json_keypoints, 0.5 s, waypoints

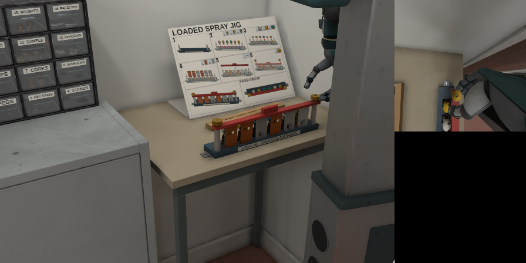R 366 -83 123, 27 54 -80, -34 -72 -60, 39, tips 15 20 125, 23 74 125, 6 74 125. Base. Camera -722 516 551, 89 -20 -42, -23 -97 -2
{"arm": {"points": [334.0, -148.1, 218.6, 376.2, -62.1, 140.6, 356.5, -104.4, 105.2], "thumb": [15.0, 20.2, 124.7], "index": [23.4, 73.9, 125.2], "middle": [6.2, 73.8, 125.2]}, "base": [0.0, 0.0, 0.000]}

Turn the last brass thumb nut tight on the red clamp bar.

{"arm": {"points": [292.9, -89.1, 218.0, 382.7, -83.0, 135.9, 348.7, -85.5, 109.7], "thumb": [14.9, 20.3, 124.7], "index": [23.3, 70.8, 125.1], "middle": [6.2, 67.6, 124.6]}, "base": [0.2, 0.0, 0.000]}
